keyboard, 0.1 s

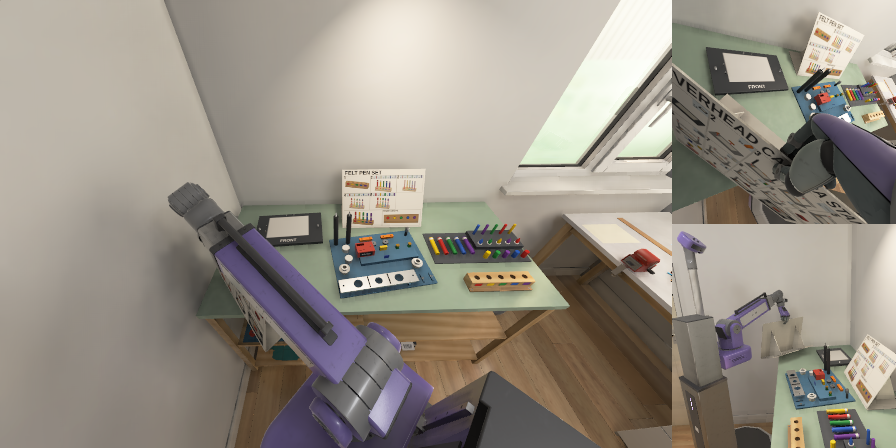R -320 549 457, -24 94 -23, 70 33 64, 0, tips 15 40 121, 22 53 120, 6 52 121, -8 28 69, -16 29 61. Base. Head -49 44. Camera 1667, 0 69 73, 100 0 0

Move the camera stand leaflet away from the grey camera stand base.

> f4 w3
